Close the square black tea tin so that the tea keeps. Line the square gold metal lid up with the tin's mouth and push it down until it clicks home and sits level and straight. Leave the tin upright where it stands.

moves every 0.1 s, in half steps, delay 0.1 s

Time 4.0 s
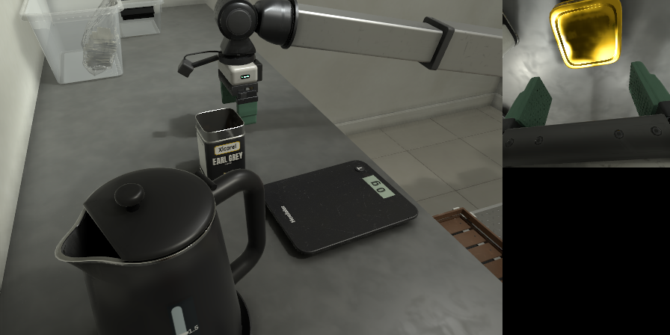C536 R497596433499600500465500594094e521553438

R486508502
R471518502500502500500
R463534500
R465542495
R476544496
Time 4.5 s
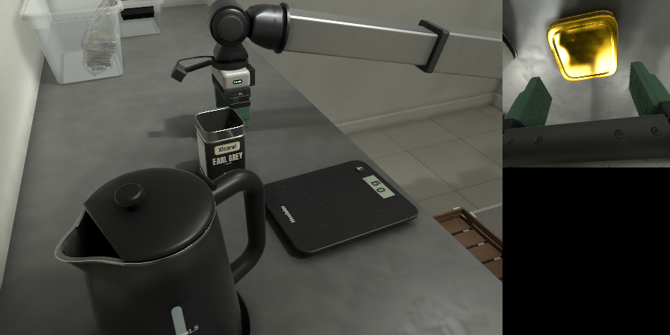C536 R491601433500600500466500594094e515558438

R487536497
R496526499
R498516499
R499506498
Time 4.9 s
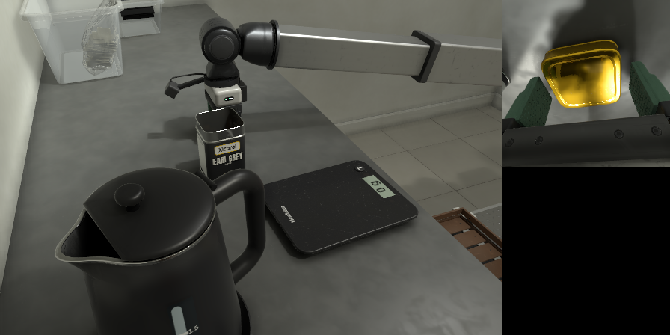C536 R489608433500600500466500594094e513564438

hold
R500498500500500500466
hold
hold
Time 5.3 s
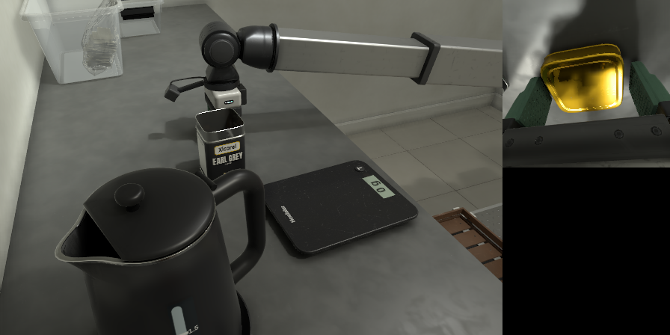C536 R489609433500600500466500594083e513564438

hold
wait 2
R500478500
R500452500
R500418500502500499500
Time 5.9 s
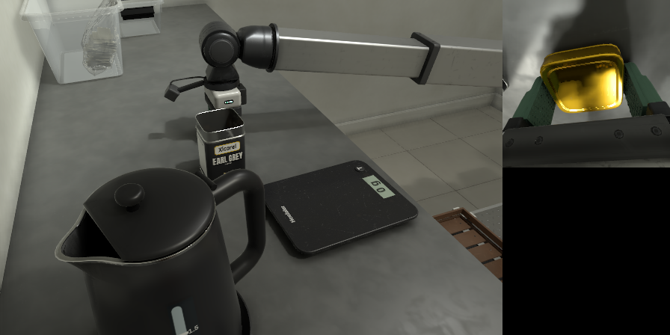C536 R489606433499600500466500594081e513560438

R499398498504498499500
R501384496504498499500
R501384487505498496500
R500396465505498496500
